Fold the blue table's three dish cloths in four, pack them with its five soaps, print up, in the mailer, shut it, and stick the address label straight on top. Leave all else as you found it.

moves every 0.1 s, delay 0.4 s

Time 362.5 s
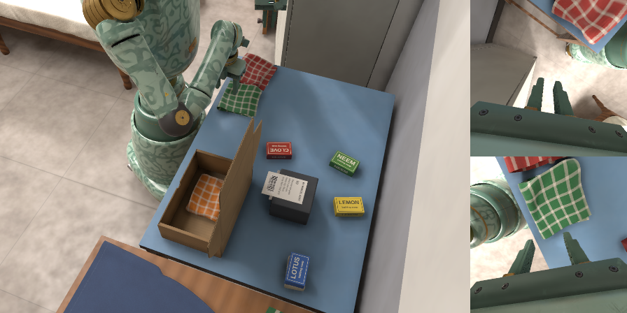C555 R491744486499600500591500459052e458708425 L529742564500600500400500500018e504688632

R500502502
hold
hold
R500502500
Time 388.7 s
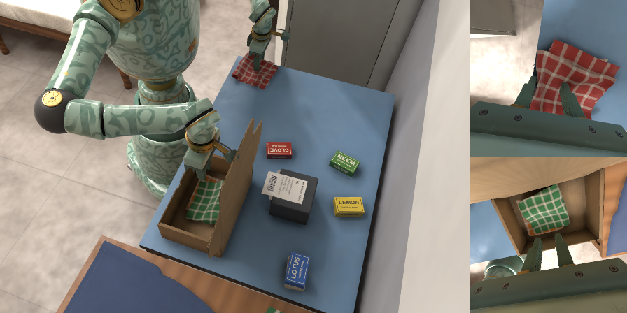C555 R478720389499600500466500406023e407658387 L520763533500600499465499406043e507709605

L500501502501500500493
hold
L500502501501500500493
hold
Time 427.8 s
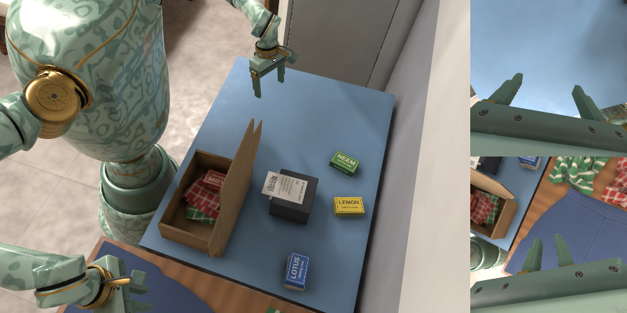C555 R457700305541591513531500405023e366635317 L525733477512598487427500432090e487689549

B496490546
B497494531
B498498514
hold
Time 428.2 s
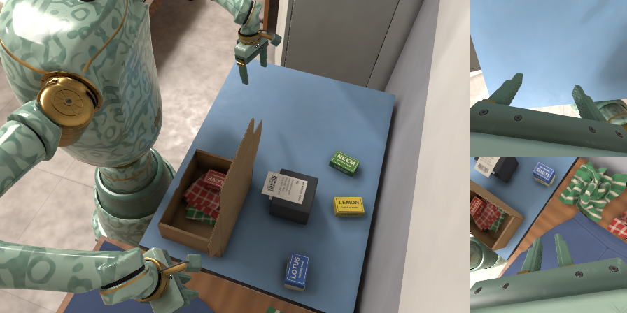C555 R481700313537591521550500414023e392635305 L511733495515598490442500418090e457689558

hold
hold
hold
hold
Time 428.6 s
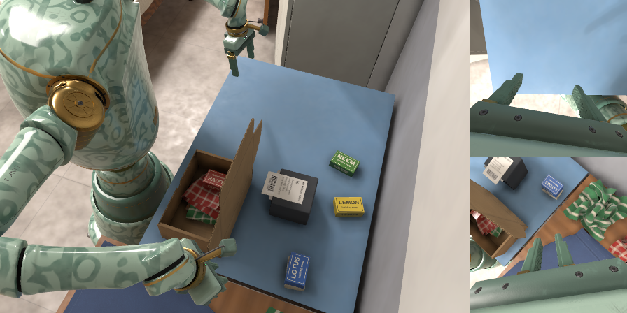C555 R490700317535591524557500418023e399635303 L505733501515598491449500414090e449689559

hold
R504503500499498500540
R511508500499495501540
R519515500498490502531
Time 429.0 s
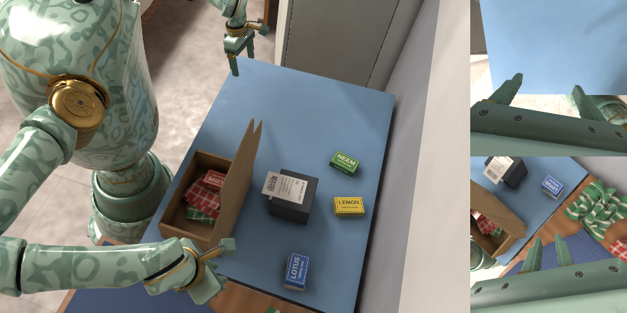C555 R489700317535591524557500418023e399635303 L505733501515598491449500414090e449689559

R526520499497486503500
R530523499497485503500
R532523499497484503500
R532524499496484503500
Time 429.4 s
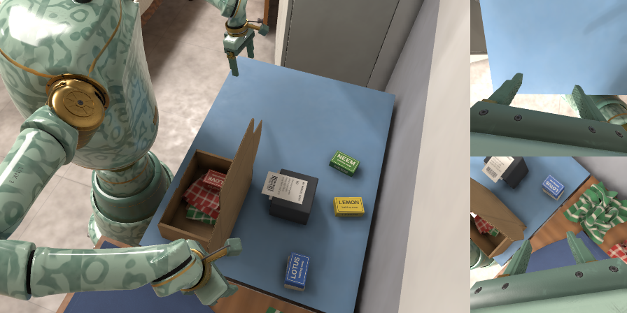C555 R494703317532591525563499423070e405639301 L505733501515598491449500414090e449689559

R532524499496484503500
R530524501496485503500
R529524504497487502500
R525523509498490501500
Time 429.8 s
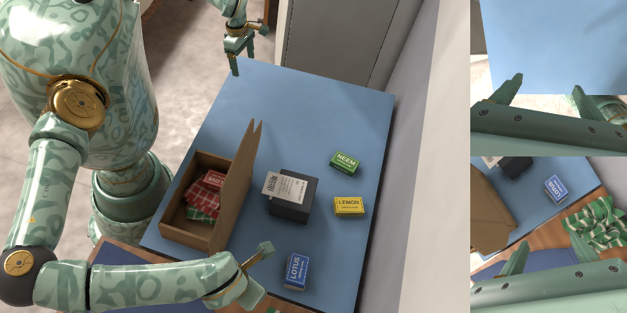C555 R508714316521594527580500440072e424652299 L505733501515598491449500414090e449689559

R521522514498492500500
R519521516499493499500
R519522517499494499500
R518522518499494500500
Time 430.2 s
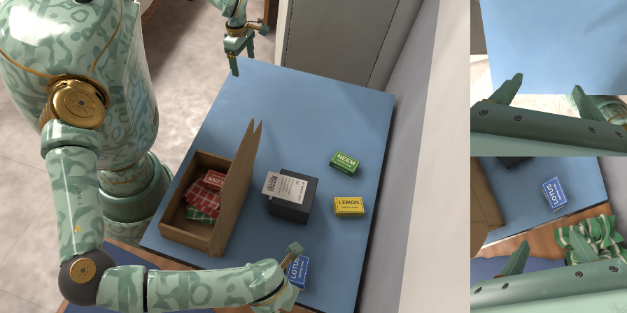C555 R519723317513595528590501456072e438662302 L505733501515598491449500414090e449689559

R518521518500494500500
R518520516500495499500
R516519515500495499500
R512514512499496500500
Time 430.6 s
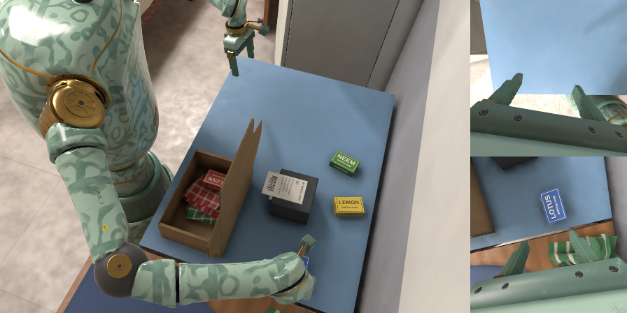C555 R528733325510596528594500466072e449669308 L505733501515598491449500414090e449689559

R508509508499498500500
hold
hold
hold
